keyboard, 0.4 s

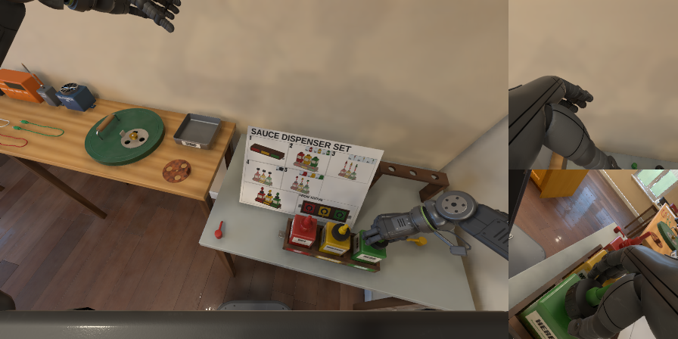R 350 616 189, 0 100 0, -100 0 -1, 53, tips 13 7 105, 20 72 105, 5 72 106, -8 34 55, -18 33 50. L -143 157 436, 81 58 7, 11 -2 -99, 81, tips 13 10 103, 18 -89 104, 3 -89 105, -11 -90 102, -24 -88 86. Base. Head 0 55. Camera 768, 0 82 57, 100 0 0

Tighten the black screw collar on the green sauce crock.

R> e1 x26 thumb 0 11 -1 index 0 -7 0 middle 0 -7 -1
